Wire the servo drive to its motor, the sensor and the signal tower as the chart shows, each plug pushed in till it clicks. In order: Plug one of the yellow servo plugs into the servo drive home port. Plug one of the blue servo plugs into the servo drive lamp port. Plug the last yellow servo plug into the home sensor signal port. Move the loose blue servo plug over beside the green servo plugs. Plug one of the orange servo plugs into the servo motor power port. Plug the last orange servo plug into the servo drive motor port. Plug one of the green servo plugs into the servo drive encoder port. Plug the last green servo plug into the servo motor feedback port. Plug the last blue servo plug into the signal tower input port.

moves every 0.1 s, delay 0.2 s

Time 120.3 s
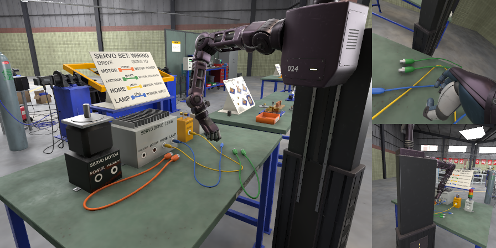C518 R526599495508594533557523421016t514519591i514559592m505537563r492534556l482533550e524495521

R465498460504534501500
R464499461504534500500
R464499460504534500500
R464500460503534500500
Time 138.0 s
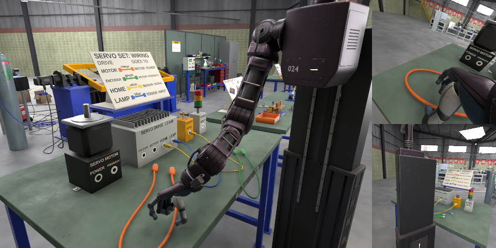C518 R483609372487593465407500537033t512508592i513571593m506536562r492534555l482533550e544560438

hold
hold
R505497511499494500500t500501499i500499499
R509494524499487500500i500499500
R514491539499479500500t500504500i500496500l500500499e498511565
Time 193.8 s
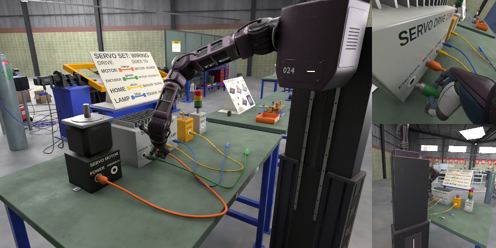C518 R462612472455589503552524582008t514524591i516553592m505538553r491536547l482535543e498517481

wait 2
R500499499500504499500
R499499499499508498500
R496499500499507498500
R495499503500504499500
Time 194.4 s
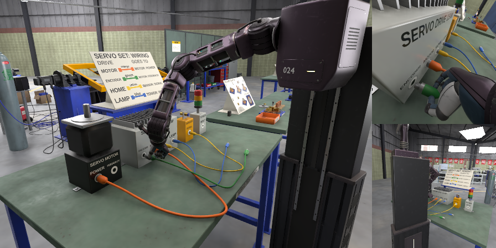C518 R462612472455589504554523581008t514524591i516553592m505538553r491536547l482535543e497517480

R495499504
R496499503
R498499501
R498499501
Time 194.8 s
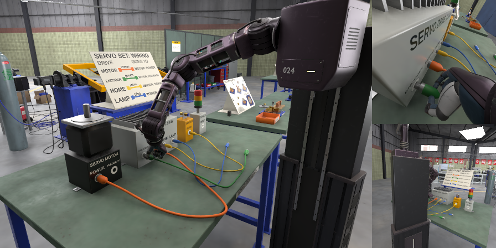C518 R460612473457590506559523578008t514524591i516553592m505538553r491536547l482535543e497517479

hold
hold
hold
hold
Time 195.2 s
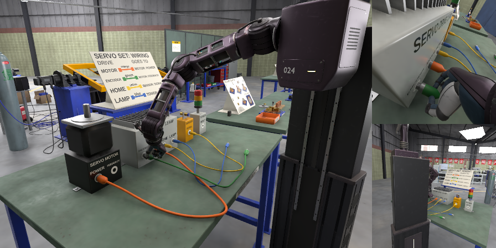C518 R459612473457590506559523578008t514524591i516553592m505538553r491536547l482535543e497518479

hold
hold
R498499500500501500500t504520489i504481487
R496498501500502500500t504521488i504480486
R494498502500503500500
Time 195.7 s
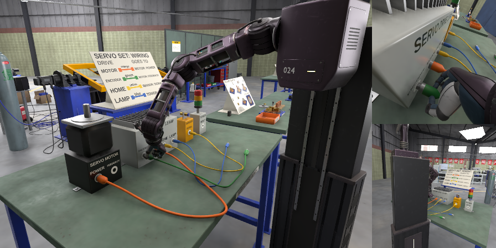C518 R459612473457590506559523578008t513524591i516553592m505538553r491536547l482535543e497518479

R493498503500503500500
R493498503
R492499504500502501500
R491499505
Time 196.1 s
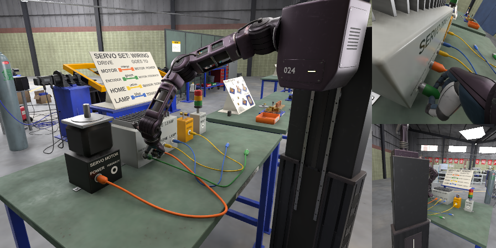C518 R458611473458590507561523576008t513524591i515553592m505538553r491536547l482535543e497518478

R490499506
Ri505478485
R492499505
hold
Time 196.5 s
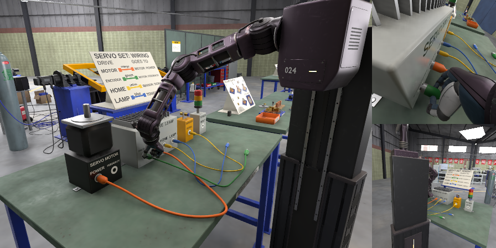C518 R457611474457590508563523574008t511525590i515554592m505538553r491536547l482535543e497518477

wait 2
R500501503500497500500
R505501502500495500500
R506502501
R504501501500498500500
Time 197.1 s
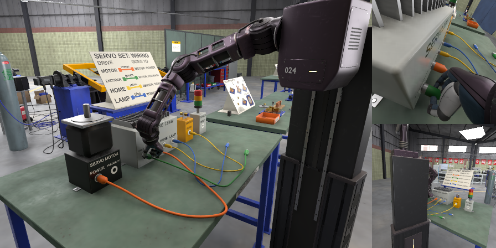C518 R457611474457590507561524576008t511525590i515554592m505538553r491536547l482535543e497518478

hold
hold
R500499501500502500500
R497498502500504500500
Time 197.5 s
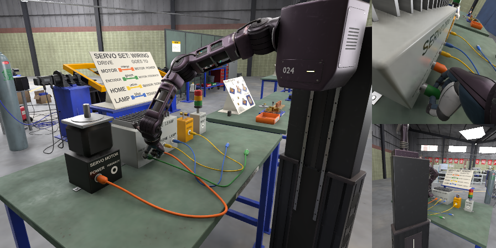C518 R457612474457590505559524577008t512525590i515553592m505538553r491536547l482535543e497518479

R494498503500504500500
R492498504501503500500
R490499506501502500500
R490499507
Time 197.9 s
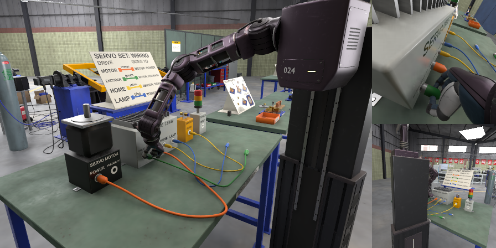C518 R457611474457590507561524575008t512525590i515553592m505538553r491536547l482535543e497518478

R491499506500501500500
hold
hold
hold
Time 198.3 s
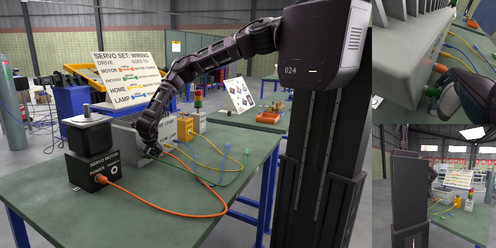C518 R456611475458590508563523574008t510526590i514554593m505538553r491536547l482535543e497519477

hold
hold
hold
hold
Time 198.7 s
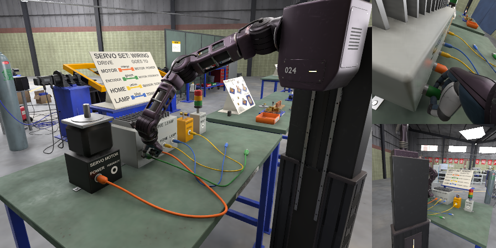C518 R456611475458590508563523574008t510526590i514554593m505538553r491536547l482535543e497519477

hold
hold
R497500501500498501500
R501500499500497501500
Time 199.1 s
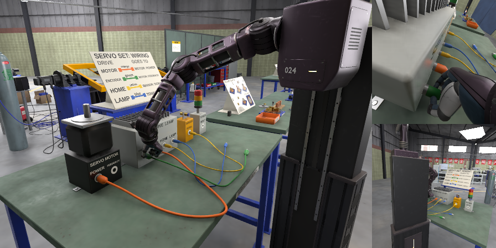C518 R456611475458590508563523574008t510526590i514554593m505538553r491536547l482535543e497519477

R505500497500496500500
R508500496500496500500
R508500496
hold
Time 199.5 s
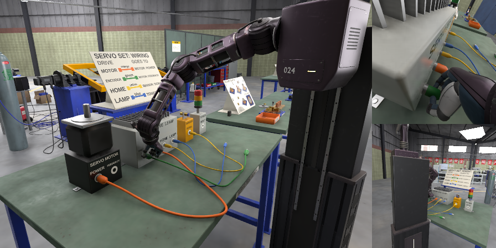C518 R456611475457590506560523577008t513525590i515553592m505538553r491536547l482535543e497518479

R503499499t501521487i504480485
R501499500t501517491i503484490
Rt500506497i501494497
Rt500499500i500501500
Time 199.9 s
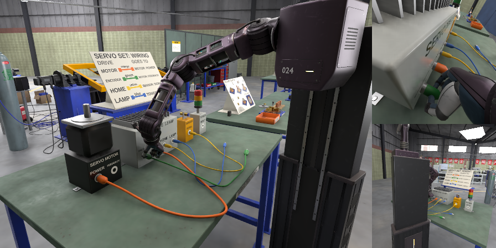C518 R457612475457590506559523578008t515525591i515553592m505538553r491536547l482535543e497518479

Rt500496501i500503500
Rt500494501i499505500
Rt499490500i499510499m500499504r500500503l500500502
Rt499493499i499508499m500499506r500499503l500499503
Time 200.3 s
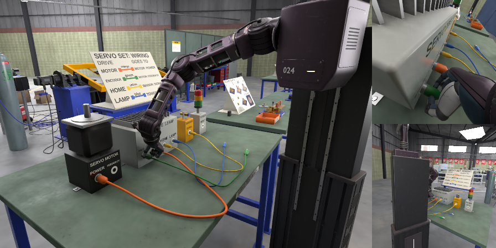C518 R457612475457590506559523577012t514522591i515555593m505538553r491536547l482535543e497518479

Rt499497499i499505499m500499507r500498506l501498505
Ri500500499m500500505r500499503l500499503
Rt500501500i500499500m500500504l500500503
Rr500500502l500500501
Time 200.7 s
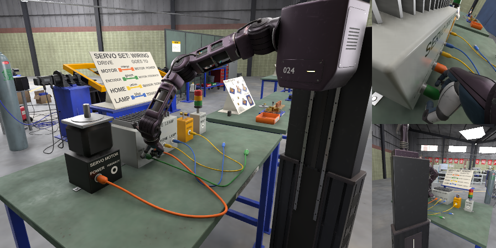C518 R457612475457590506559523577023t513515591i514563592m505536558r491535550l482534546e497518479

Rl500500501
Rl501500501
Rr500500502
R501499500
Rl500500501
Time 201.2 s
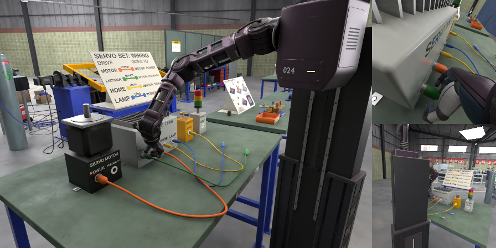C518 R457612475457590506559523577021t513516591i514563592m505536562r492534554l482533549e497518479

R501499501
hold
R502499500
hold
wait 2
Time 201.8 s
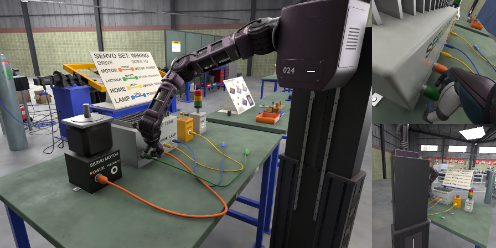C518 R457612475457590506559523577021t513516591i514563592m505536562r492534555l482533550e497518479

R502493498
R505485497
R511478493
R516475490
R519478488e500484510
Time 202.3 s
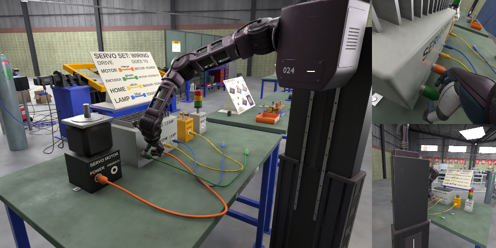C518 R458608474457590506559523577021t513516591i514563592m505536562r492534555l482533550e498514482

R518483488e498488504
R512491491e498491501
Re497496497
hold
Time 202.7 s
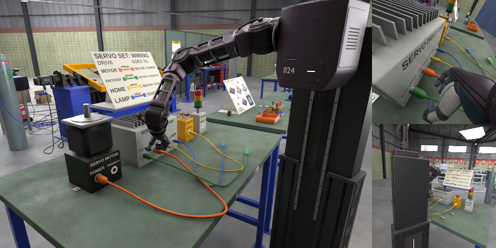C518 R464601470456590506559524577021t513516591i514563592m505536562r492534555l482533550e498510485

R501500499
hold
hold
hold
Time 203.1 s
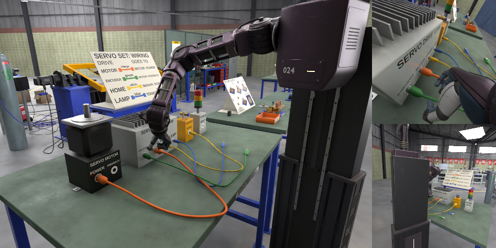C518 R465600469457590506559523577021t513516591i514563592m505536562r492534555l482533550e497509484

R517498501497504500500
R534496502493508499500
R553495504489514500500
R563495505489518500500
R570496507491522500500
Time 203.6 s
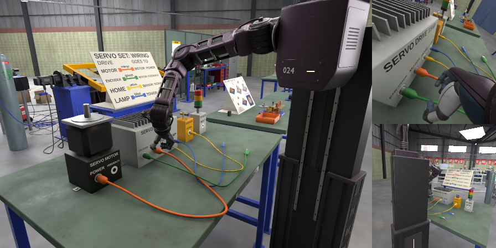C518 R471600469457590504563526574021t513516591i514563592m505536562r492534555l482533550e499508488

R571497508495524499500
R570498510499528498500
R568499511503530497500
R567501514506530495500
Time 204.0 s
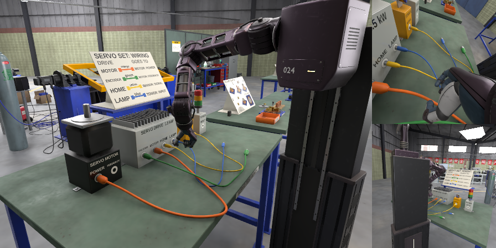C518 R499598472458590507581534547021t513516591i514563592m505536562r492534555l482533550e508504501

R566504515507529493500
R563507516507527491500
R560508515507525490500
R558510515507522489500e500510497
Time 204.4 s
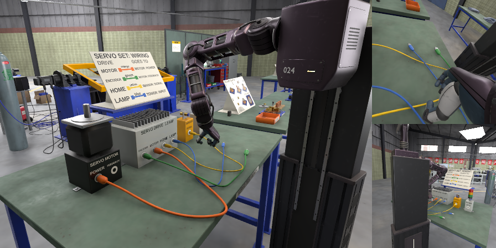C518 R522599477468591525594528518021t513516591i514563592m505536562r492534555l482533550e510504503

R556511516507521488500
R555512516507520488500
R554512516506518488500
R547511514504515489500
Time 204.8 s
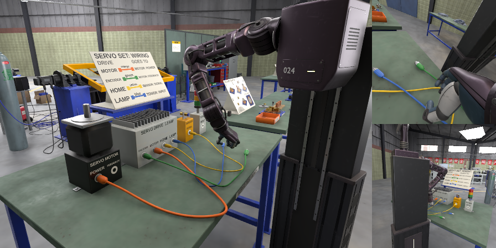C518 R548603485494591541598512487021t513516591i514563592m505536562r492534555l482533550e511510502

R536508511503512491500
R521504506502508494500
hold
R502500500
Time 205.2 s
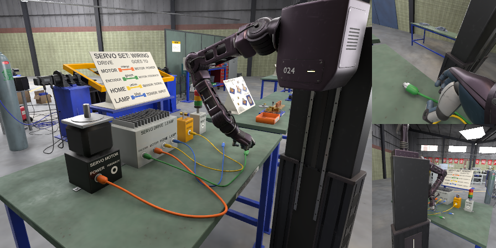C518 R564607489513588546595502470021t513516591i514563592m505536562r491534555l482533550e512514501

hold
hold
hold
hold
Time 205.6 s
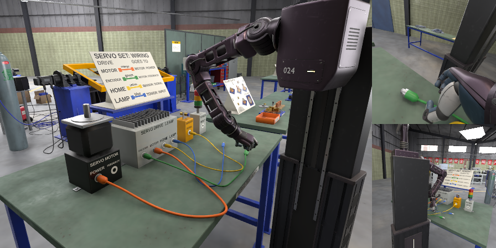C518 R567607490517587546594499467021t513516591i514563592m505536562r492534555l482533550e512515501

R500500498
hold
R500500497
R500500498
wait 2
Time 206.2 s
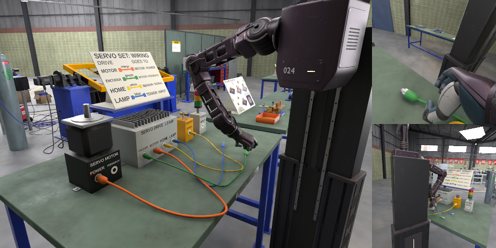C518 R567607490517587546594499467021t513516591i514563592m505536562r492534555l482533550e512515501

R503503506t500501500
R505508513500501501500i500499500
R508512521500503501500
R510515524500504500500
R510517523500503500500t500501500
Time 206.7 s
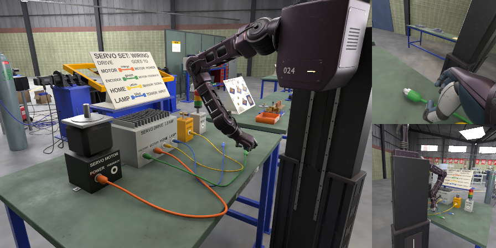C518 R568609493517587546594500466020t513516591i514562592m505536562r492534555l482533550e512516501

R508519519500502501500
R505519511
R502517504500501500500
R501514500
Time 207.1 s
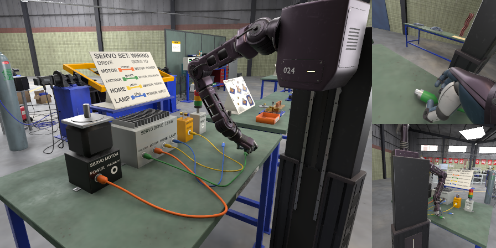C518 R572616502518587545593500462019t513517591i514562592m505536562r492534555l482533550e514519501

R500510499
R500505499
R500502499
hold
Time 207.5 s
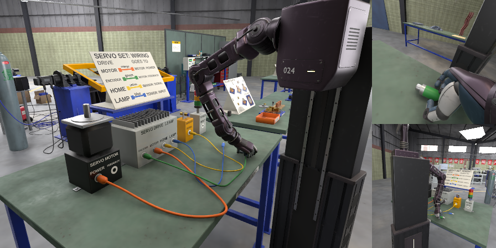C518 R572621502519588545592500462019t513517591i514562592m505536562r492534555l482533550e515524499

hold
hold
Rm500500501
hold
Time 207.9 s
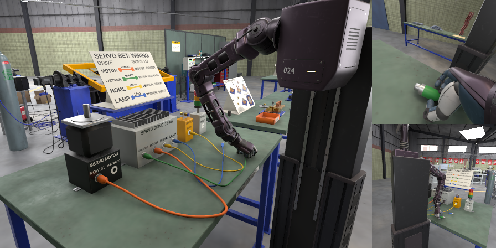C518 R572622502518588545592500462019t513517591i514562592m505536562r492534555l482533550e515525499

hold
hold
hold
hold
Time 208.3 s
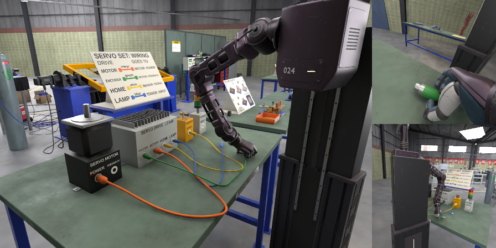C518 R572622502518588545592500462019t513517591i514562592m505536562r492534555l482533550e515525499

R499499501
R498499502
hold
Rm500501500
hold
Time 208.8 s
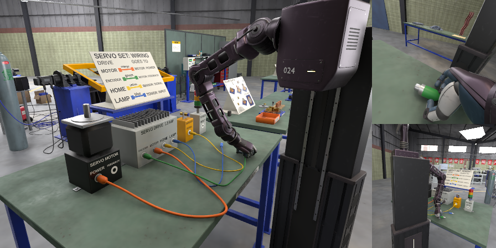C518 R571622503518588545592500462019t513517591i514562592m505536563r492534555l482533550e515524499

Rt501505500i501495500
hold
Ri501495500m500499500
Rt500498500i500495500m500499500
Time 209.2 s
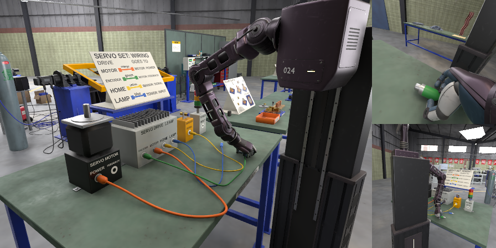C518 R571622503518588545592500462017t514519591i514559592m505537563r492534555l482533550e515524499

Ri500495500
Ri500495500
Ri501495500
Ri501495500
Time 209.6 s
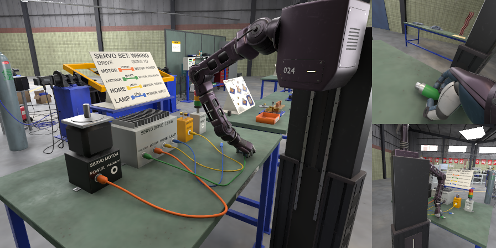C518 R571622503518588545592500462014t514518591i515553592m505536562r492534555l482533550e515524499

R500498500i501495500
R500493499t500507498i500495497m500500499
R500486499t501513496i502490494m500500497r500500498l500500498
R501479499t502518494i503486491l501500498
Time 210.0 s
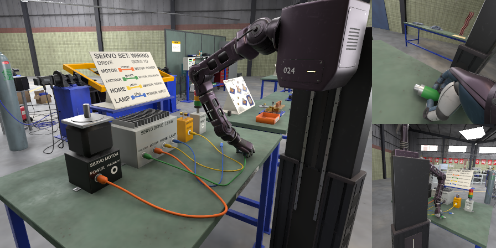C518 R571621503518588545592500462012t514518591i515549592m505536562r492534555l482533550e515524500

R501474499m500500497r500500497
R500475499m500500497l501500498
R500480499t501515493r500500498
R500488499m500500497r500500498l500500498
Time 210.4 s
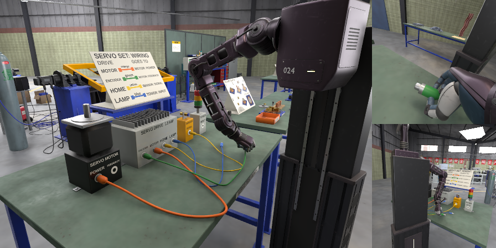C518 R571613503518588545592500462009t514522591i515550592m505536559r492534553l482533548e515518503

hold
Rt501514493m500500497r500500498l500500498
hold
Rm500500498r500500498l500501498
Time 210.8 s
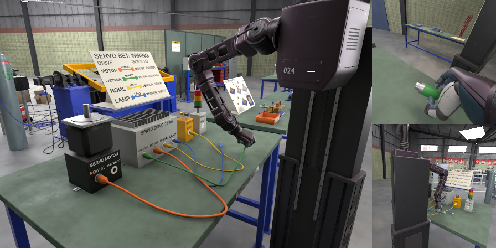C518 R571609503518588545592500462008t514523591i515551593m505537556r492534551l482533546e515513505

hold
hold
Ri503484490m500501499r500501499l500501499
hold
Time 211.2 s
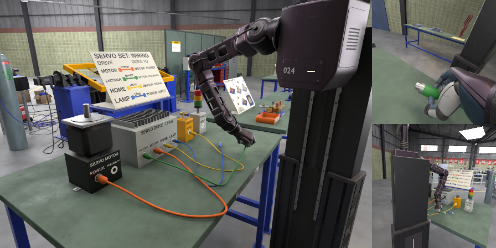C518 R571609503518588545592500462008t515523591i515551593m505537554r492534549l482534544e515513505

hold
hold
Ri502484490r500501499
hold
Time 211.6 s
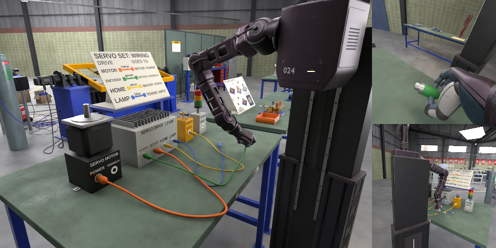C518 R571609503518588545592500462009t514523591i517551593m505537553r492535548l482535543e515513505

R494499495500497502500t502515492i503483489
R483497488500493504500r500501499
R469495479501488507500
R457494472501484510500
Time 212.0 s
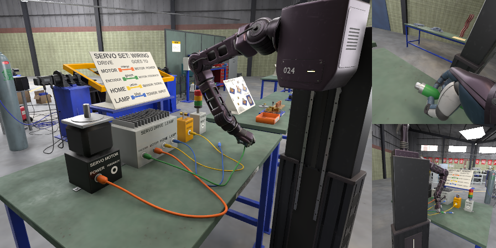C518 R568609502515588545594502465009t515523591i515551593m505538553r492536547l482535543e515512505

R450494469501481513500
R448494468500480513500
R448493468499479513500
R448493468498479513500
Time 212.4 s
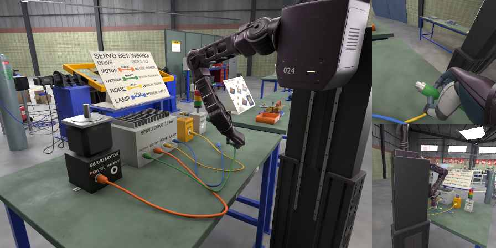C518 R552607493494588547598515485009t516523591i515551593m505538553r492536547l482535543e513511504

R449493468497479513500
R448494469497479512500
R448495469496480512500e488499487
R447495469496480511500
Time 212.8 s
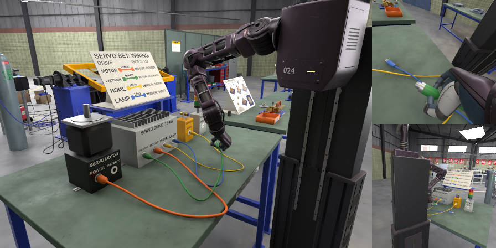C518 R531604481467586539594531511008t516523591i515551593m505538553r492536547l482535543e510511500

R448496469496481510500
R449498470496482509500
R449499470495483509500
R449500470495484508500
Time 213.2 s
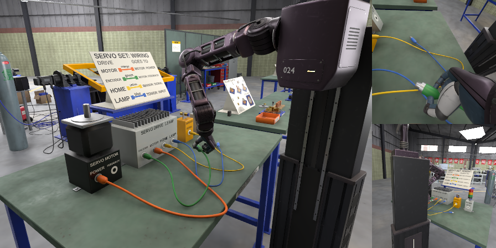C518 R509602469447582523584544532008t516523591i515551593m505538553r492536547l482535543e505511495

R449501470496484507500
R450503470496485506500t499515492i504482488
R450504470496487506500e489503480
R451505470497488505500e488503477
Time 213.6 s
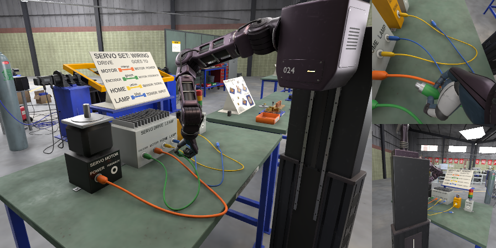C518 R486603456436576504568555548008t516523591i515551593m505538553r492536547l482535543e501513489

R451505471497488505500e489504476
R451505471497488505500
R451505471497489504500
R451506470497489504500
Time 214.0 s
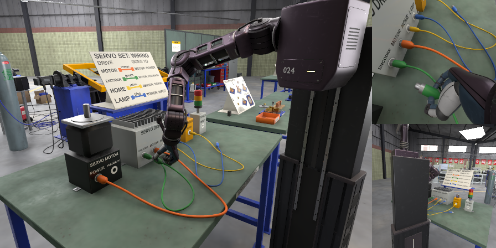C518 R466605445431572490556561555008t514523591i515551593m505538553r492536547l482535543e496514479

R456505473497490504500
R463504477497491503500t502516492i504481489
R476503485498494502500
R489501493
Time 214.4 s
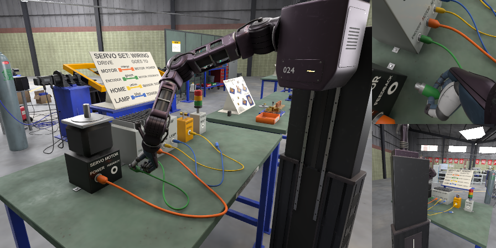C518 R450607436430569479547565560008t514523591i515551593m505538553r492536547l482535543e494517471

R498500498
hold
hold
hold
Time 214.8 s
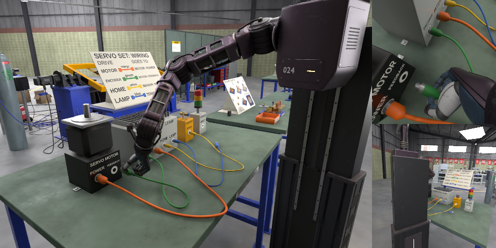C518 R445608433430568476544567561008t515523591i515551593m505538553r492536547l482535543e493519467

hold
hold
R502499501
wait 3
R498503503499500500500
